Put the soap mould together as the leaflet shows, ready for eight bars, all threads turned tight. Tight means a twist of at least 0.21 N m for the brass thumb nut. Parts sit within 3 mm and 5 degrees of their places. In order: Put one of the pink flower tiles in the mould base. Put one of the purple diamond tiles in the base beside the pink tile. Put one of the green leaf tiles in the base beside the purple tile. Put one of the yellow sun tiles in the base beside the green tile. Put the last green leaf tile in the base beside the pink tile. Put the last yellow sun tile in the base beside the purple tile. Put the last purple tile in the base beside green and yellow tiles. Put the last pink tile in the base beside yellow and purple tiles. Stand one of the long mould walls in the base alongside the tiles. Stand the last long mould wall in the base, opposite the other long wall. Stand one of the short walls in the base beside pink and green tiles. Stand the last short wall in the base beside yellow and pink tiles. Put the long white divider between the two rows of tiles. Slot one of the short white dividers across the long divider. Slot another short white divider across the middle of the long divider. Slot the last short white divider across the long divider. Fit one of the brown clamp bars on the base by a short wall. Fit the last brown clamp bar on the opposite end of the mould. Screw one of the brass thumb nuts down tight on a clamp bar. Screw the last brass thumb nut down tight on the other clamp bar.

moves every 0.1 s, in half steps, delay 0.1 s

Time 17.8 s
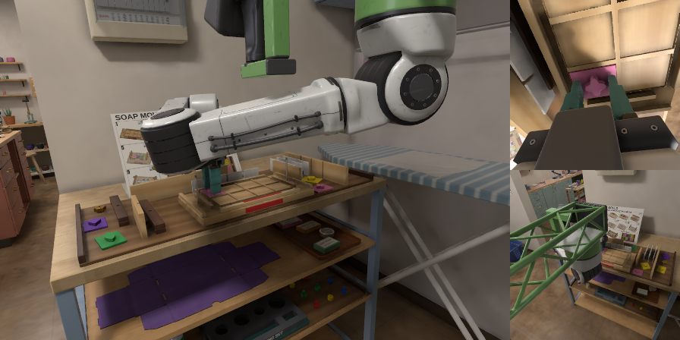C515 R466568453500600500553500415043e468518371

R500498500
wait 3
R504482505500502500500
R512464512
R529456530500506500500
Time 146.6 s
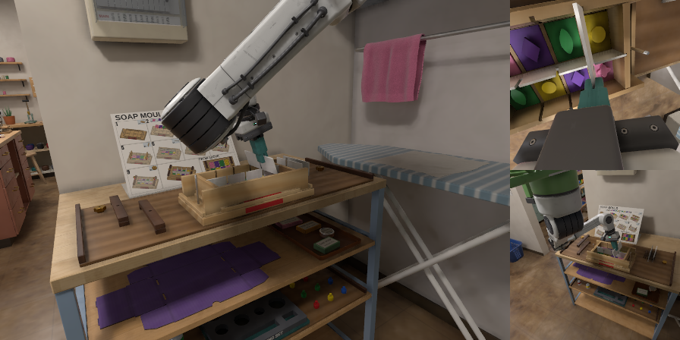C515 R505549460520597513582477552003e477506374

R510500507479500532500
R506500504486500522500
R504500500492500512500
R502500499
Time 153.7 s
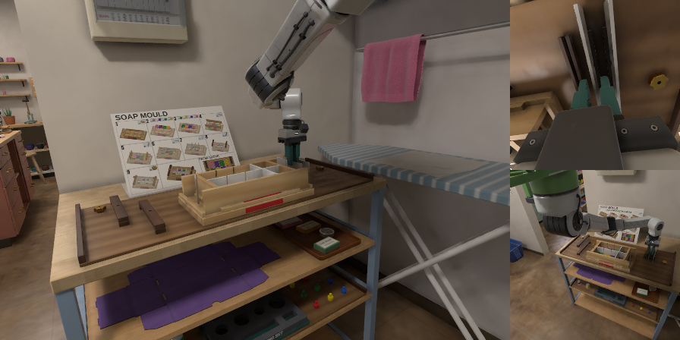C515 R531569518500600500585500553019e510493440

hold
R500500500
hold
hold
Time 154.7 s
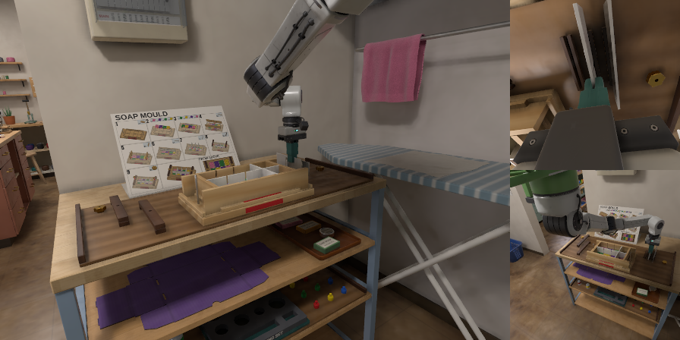C515 R531562518500600500585500553003e508491439

R487430477e455482483
R473428455e438488465
R457432425
R445436404499500498500
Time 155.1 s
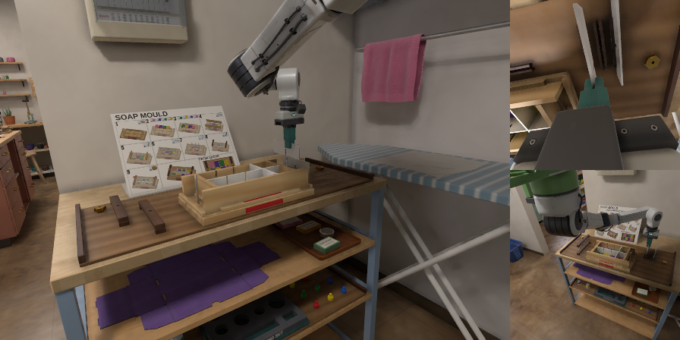C515 R526547509499600501585500553003e495489432

R435446391503500492500
R432460386509500485500e419530372
R429478385511500482500
R430496382511500482500
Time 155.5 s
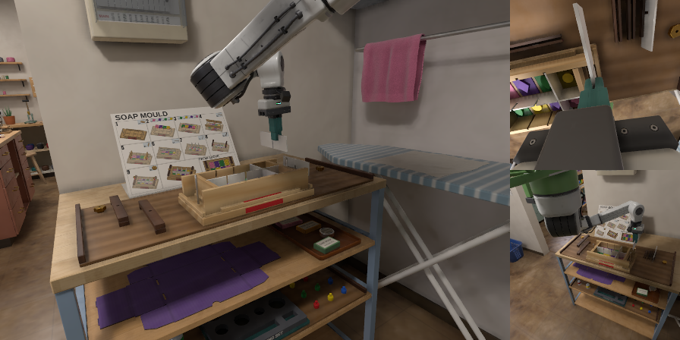C515 R512539486508599507585490552003e479495406

R431512384511500482500
R432522386512500483500e492546343
R435526391512500483500
R440528402512502483500
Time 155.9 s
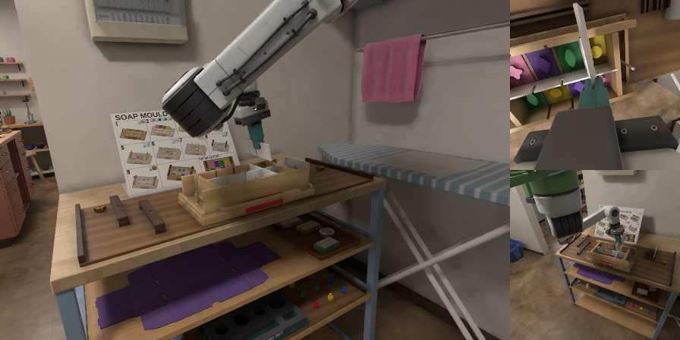C515 R498542463519597516582475551003e477505374

R457522430509502485500
R474516457507500490500
R486508480
R493504490501500497500
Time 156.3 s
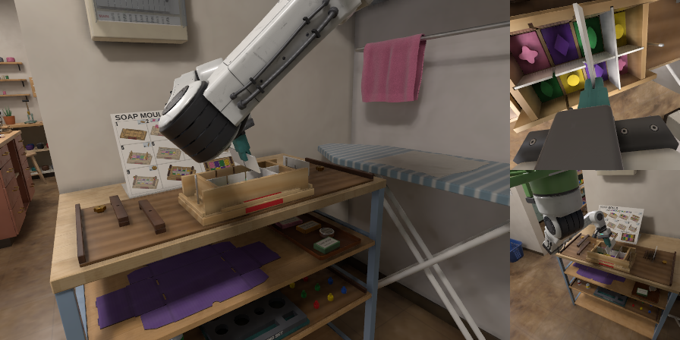C515 R492546452527594522580466549003e481510359

R497502495
hold
hold
hold
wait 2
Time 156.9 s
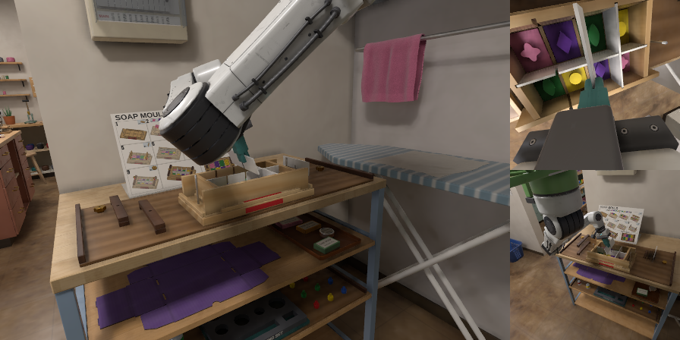C515 R491546451527594521580465549003e482510359

R503498501
hold
hold
R500500500
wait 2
R500504500
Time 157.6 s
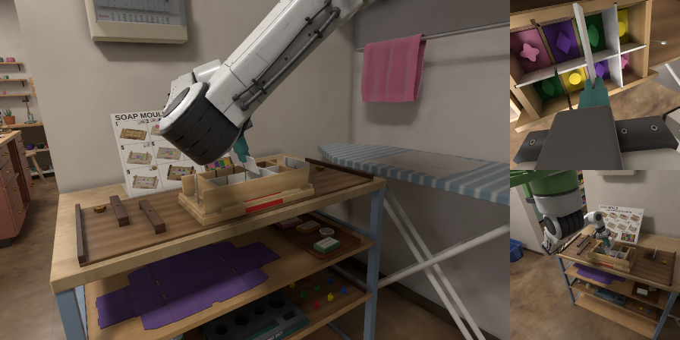C515 R492546452527594521580465549003e482510359

R500510500
R500512500
R500510500
R501506497
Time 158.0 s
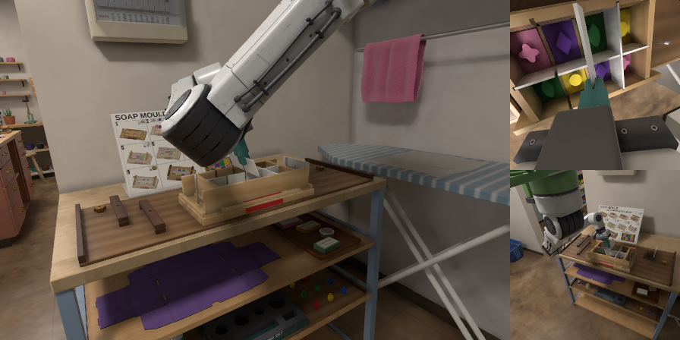C515 R492548452528594521580465549003e482511359

R503502497497500499500
R501502497495500498500
R500502500495500498500
R498502501495500503500
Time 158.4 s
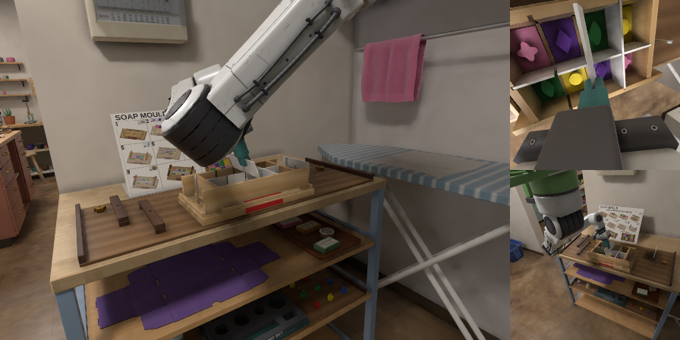C515 R492549451529594519580466550003e482510360

R499502503493500508500
R503502503489500518500
R507502506484500527500e472472535
R509500505480500533500
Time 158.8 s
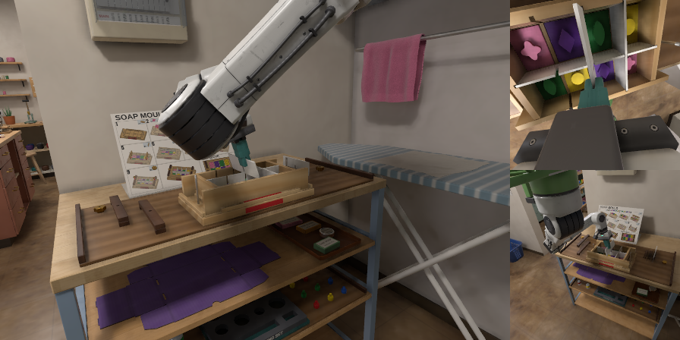C515 R492549452517598511583480552003e478507364

R509500505481500531500
R507500506487500524500e482476541
R503500503492500512500e483476525
hold
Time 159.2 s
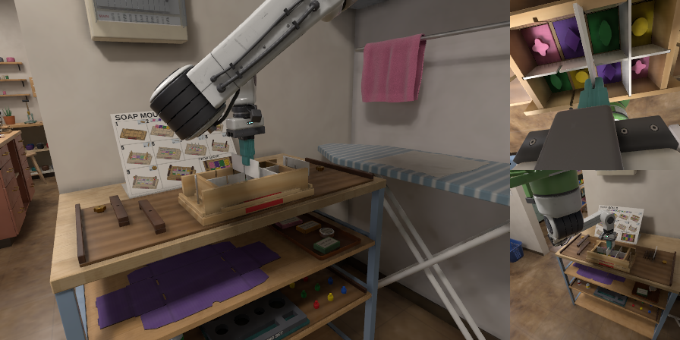C515 R493550453500600501585500553003e474501373

hold
R502498499500500500500
hold
hold
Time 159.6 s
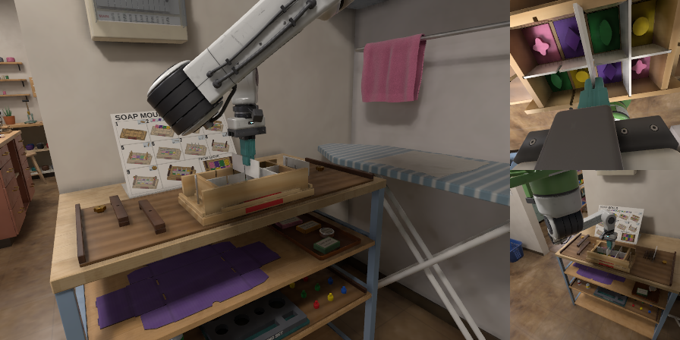C515 R494549453500600500585500553003e474501373

hold
R500502500
R500508500
R500512500
R500512500
R500510500
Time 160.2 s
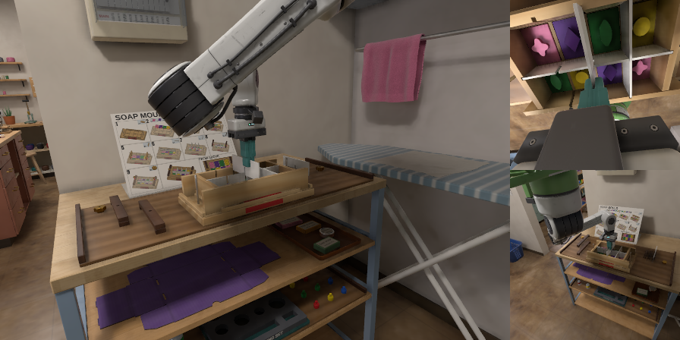C515 R494551453500600500585500553003e474502373

R502510499
R502512499
R500510500
R500508500
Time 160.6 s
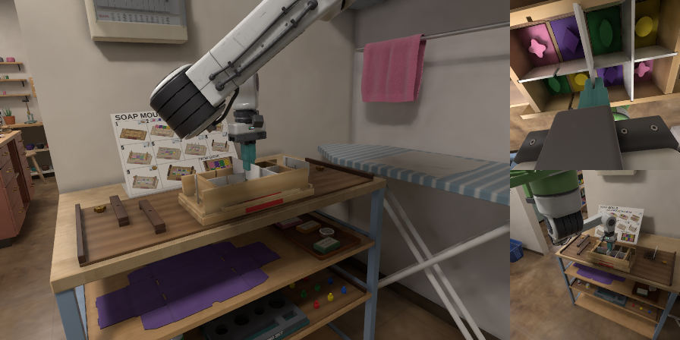C515 R494554453500600500585500553003e475503372

R500506500
R500506500
R500508500
R500510500
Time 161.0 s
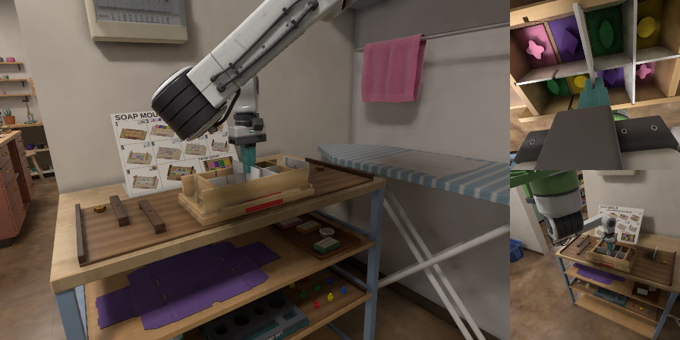C515 R494555453500600500585500553003e475503372

R500510500
R500510500
R500510500
R500512500
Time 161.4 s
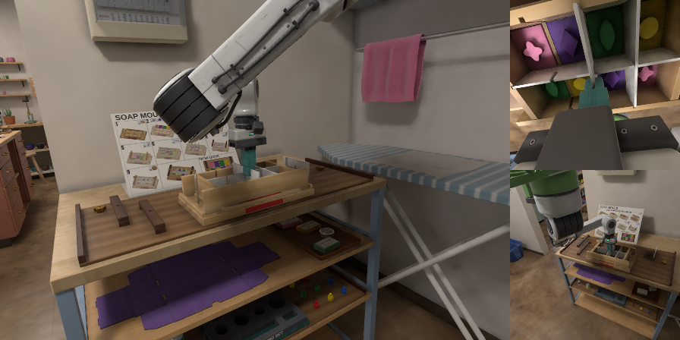C515 R494558453500600500585500553003e476504372

R502512499
R502510499
R500510500
R500508500
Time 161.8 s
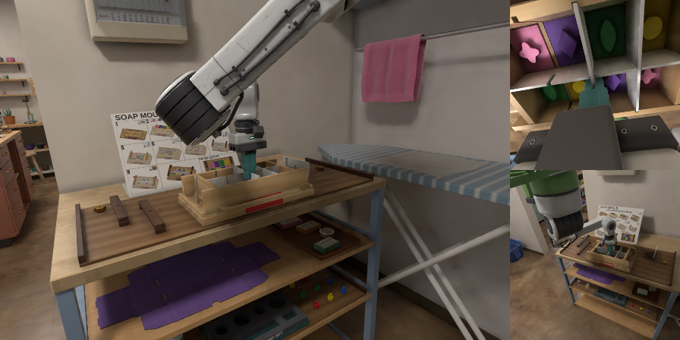C515 R494560453500600500585500553003e477505372

hold
hold
R500500500500500500512
hold
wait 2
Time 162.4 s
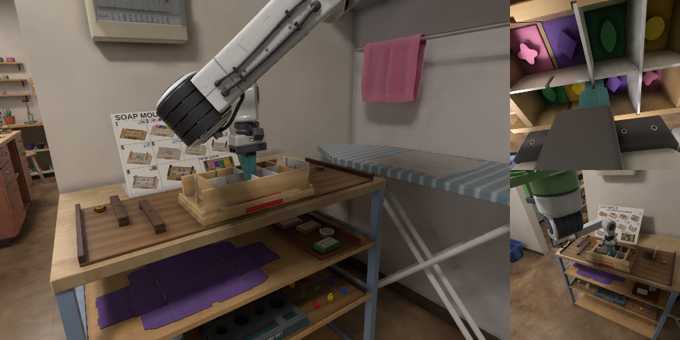C515 R494561453500600500585500553004e477505371

hold
hold
hold
hold
R500478500
